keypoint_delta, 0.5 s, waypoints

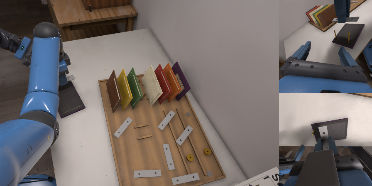R -240 655 508, 0 100 0, 56 0 -83, 23. L -324 676 625, 91 37 -18, -36 50 -79, 94. Base. Camera 758, 9 81 58, 99 -11 0

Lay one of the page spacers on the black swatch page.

R480506515512500482486500520 L500500500 B500500500
